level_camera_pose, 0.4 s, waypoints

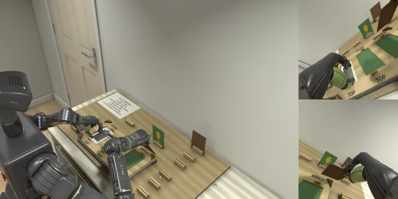R -36 932 983, 34 86 38, 67 -51 54, 0, tips 15 39 125, 24 51 126, 6 54 125, -10 43 56, -22 42 51. L -306 994 1122, 11 99 8, -73 14 -67, 36, tips 15 -21 124, 24 -72 125, 6 -72 125, -10 -40 66, -21 -39 59. Base. Camera 1977, -1 57 82, 100 2 0
R491733496534586538567449554000t500500500i500500500m500500500r500500500l500500500 L424749531511599508427514433036t500500500i500500500m500500500r500500500l500500500 B500500500

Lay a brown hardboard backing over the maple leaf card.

R469739492554563556552423536000t503513496i498492497m500496498 L395739559503600503426504433036t500500499i500501500
